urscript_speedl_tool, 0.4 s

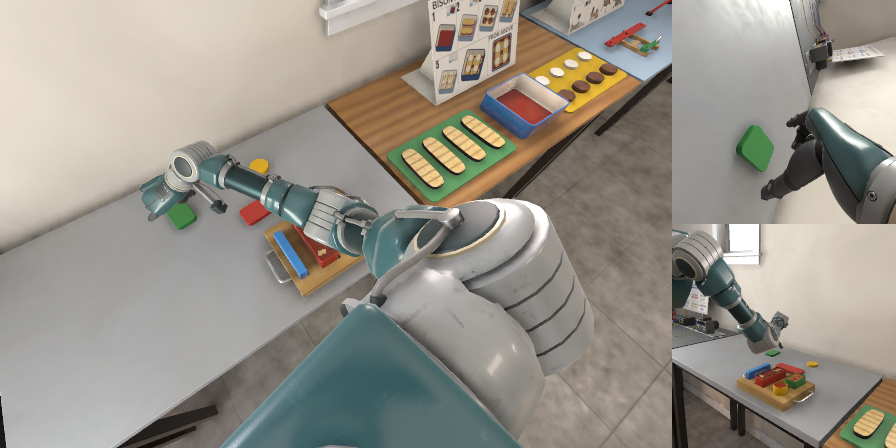R -428 630 386, -35 85 40, -75 0 -66, 72, tips 15 -12 123, 15 105 124, 6 44 78, -10 40 66, -21 39 60. Base. Camera 688, 0 88 47, 100 0 0

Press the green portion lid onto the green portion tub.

speedl(in_tool([0.004, -0.001, 0.008, 0.00, 0.00, 0.00]), a=5)
rq_move(97)
set_thumb([-0.001, 0.032, 0.006])
set_index([0.000, -0.015, 0.005])
set_middle([-0.001, -0.001, -0.008])
set_ring([0.000, 0.000, 0.000])
set_little([0.000, 0.000, 0.000])
set_base([0.000, 0.000, 0.000])
